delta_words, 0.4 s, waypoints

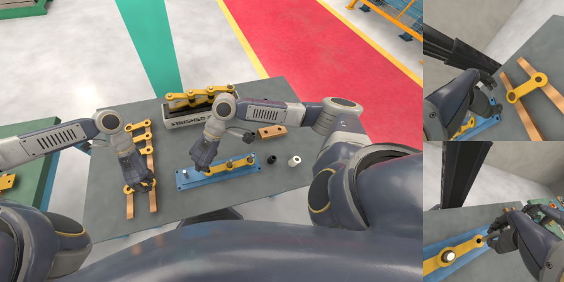R -15 549 190, 1 100 0, -59 0 -81, 7, tips 15 34 124, 24 57 125, 6 56 125, -10 43 56, -22 42 51. L -233 559 142, 20 98 5, -23 0 97, 42, tips 15 -18 124, 24 -76 125, 6 -75 125, -10 -40 66, -21 -40 59. Base. Head -9 62. Camera 660, 0 88 47, 100 0 0

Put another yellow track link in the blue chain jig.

R left 1 down 8 tipaway 0 close 7t502511497i499493498m500496498r500499500l501499501 L left 57 down 25 near 12 tipleft 1t500500500i500500500m500500500r500500499l500500499 B500500500
